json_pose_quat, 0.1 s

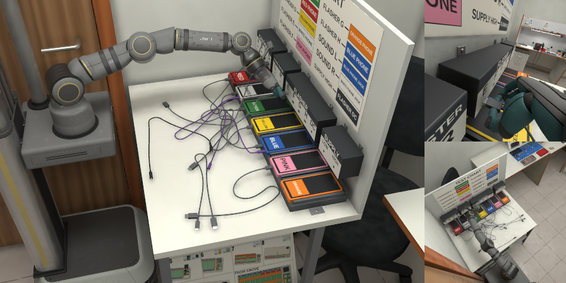R 733 -100 918, 55 -5 -83, -1 -100 5, 2, tips 13 31 90, 15 53 91, 5 38 53. Base. Camera 253 -1234 1760, 16 74 -65, 97 -22 -1
{"arm": {"position": [0.733, -0.100, 0.918], "rotation": [0.025, 0.958, 0.000, 0.286], "gripper": 0.002, "thumb": [0.013, 0.031, 0.090], "index": [0.015, 0.053, 0.091], "middle": [0.005, 0.038, 0.053]}, "base": [0.000, 0.000, 0.000]}

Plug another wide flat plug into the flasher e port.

{"arm": {"position": [0.737, -0.099, 0.922], "rotation": [0.072, 0.955, 0.019, 0.288], "gripper": 0.000, "thumb": [0.020, 0.046, 0.081], "index": [0.018, 0.038, 0.082]}}
